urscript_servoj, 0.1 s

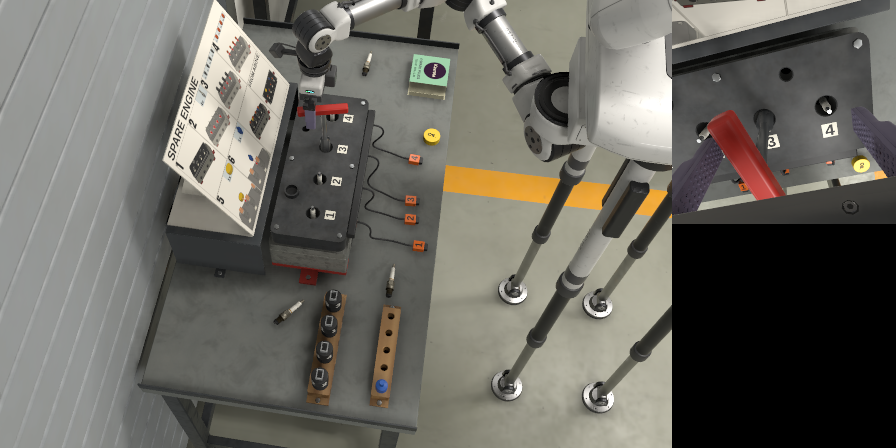R joints 56 108 -83 96 108 -95 43, 748 -45 277, 1 0 -100, 0 -100 0, 110. Torso joints 642. Base. Camera 530 1017 1681, 8 -48 -87, -99 -16 0
servoj([0.9744, 1.8826, -1.4404, 1.6842, 1.8924, -1.6548, 0.7440])
rq_move(1)
set_torso([0.642])
set_base([0.000, 0.000, 0.0000])

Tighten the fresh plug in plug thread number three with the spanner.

servoj([0.9762, 1.9016, -1.4289, 1.7758, 1.9199, -1.6318, 0.8351])
rq_move(93)
set_base([0.000, 0.000, 0.0001])
